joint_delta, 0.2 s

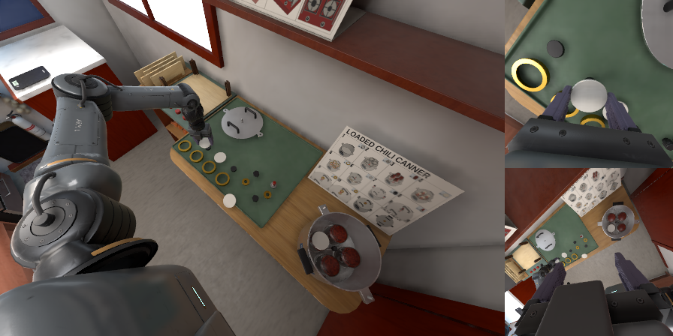R joints 152 2 -137 52 74 111 -53, 450 -12 747, 16 11 -98, -31 -94 -16, 94. L joints 86 78 -118 82 -59 4 -42, 380 599 68, 0 0 -100, 68 -73 0, 63. Torso joints 767. Base. Head 47 63. Camera 203 47 791, 31 33 -89, 73 -68 0

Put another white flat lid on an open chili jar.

R500501500501500500500500 L499500500502501499502490 B496470519
